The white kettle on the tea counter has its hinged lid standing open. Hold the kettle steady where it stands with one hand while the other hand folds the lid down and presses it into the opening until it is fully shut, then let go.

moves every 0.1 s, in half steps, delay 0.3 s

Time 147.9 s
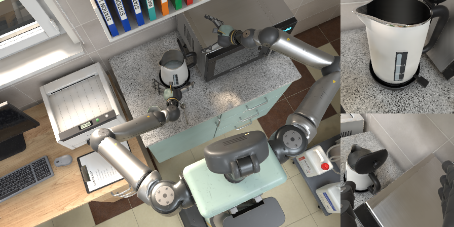C573 R519796435432557545522457587126t500425645i523574647m500574647r477574647e636765373 L477855403500547588600500500126t500602625i523399629m500399629r477399629e412783308

R486512507 L500528568518500501500i500506503m500506503r500506503e557510557
R487512509 L499528574520500501500t500496504i500506503m500506503r500506503e558524547
R485512508 L498526568520500501500t500496504i500505504m500505504r500505504e558536538
R482510506 L500520556518500501500t500496504i500506504m500506504r500506504
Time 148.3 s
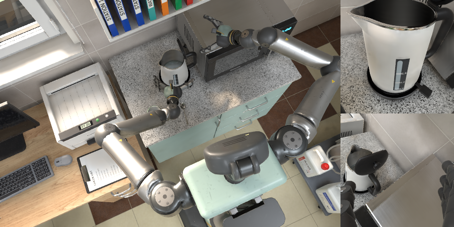C573 R517797435432557545522457587126t500425645i523574647m500574647r477574647e635765374 L477858411499541591600500501126t500600627i523404633m500404633r477404633e417782313

R482512506 L499514541515500500500t500495504i500505504m500505504r500505504
R481514507 L498510531511500499500t500494504i500506504m500506504r500506504
R481516509 L498504516t500495504i500505503m500505503r500505503
R480516511 Lt500496503i500505503m500505503r500505503
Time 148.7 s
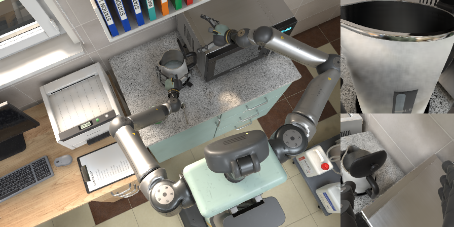C573 R514800438432557545522457587126t500425645i523574647m500574647r477574647e632766376 L478864426499527596600500500126t500596631i523411637m500411637r477411637e429789322

R481516509 Lt500497503i500504503m500504503r500504503
R481516507 Lt500496504i500503503m500503503r500503503
R482514506 Lt500495504i500504503m500504503r500504503
R484512506 L499498498t500493504i500506503m500506503r500506503
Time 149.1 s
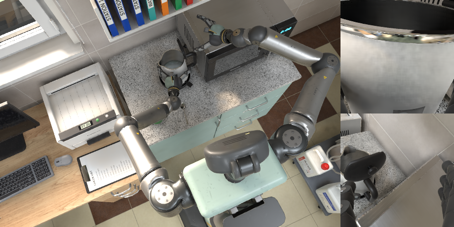C573 R510804441432557545522457587126t500425645i523574647m500574647r477574647e629768378 L478865429500524597600500500126t500590635i523417641m500417641r477417641e433792323

R486512507 Lt500491506i500507504m500507504r500507504
R486512505 Lt500493504i500506503m500506503r500506503
R488510505 Lt500494504i500500499m500500499r500501500
R491510504 Lt500495502i500502501m500503501r500503501
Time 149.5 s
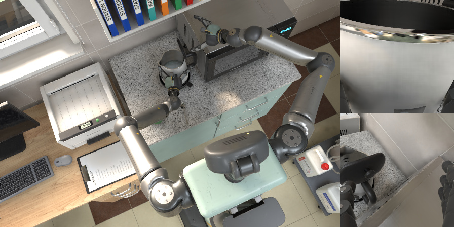C573 R506808443432557545522457587126t500425645i523574647m500574647r477574647e625770380 L477865429499524597600500501126t500585640i523422644m500421644r477421644e433792323

R491508504 Lt500492503i500504502m500505502r500505502
R491508502 Li500506503m500506503r500507503
R492506500 Li500507503
R494504500
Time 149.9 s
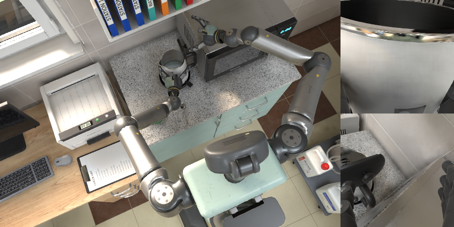C573 R504811445432557545521457587126t500425645i523574647m500574647r477574647e623771381 L477865429499524597600500501126t500580643i523423645m500423645r477423645e433792323

Li500505502
hold
hold
hold
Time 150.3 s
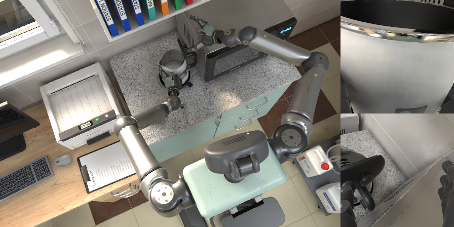C573 R502812446432557545522457587126t500425645i523574647m500574647r477574647e621772382 L477865429499524597600500501126t500578643i523426646m500425646r477425646e433792323

R484498491
R465500484
R452504479 Lt500495502m500505502r500506502
R447510475e458504516 Lt500494503i500505502m500506502
R447522475e455508515
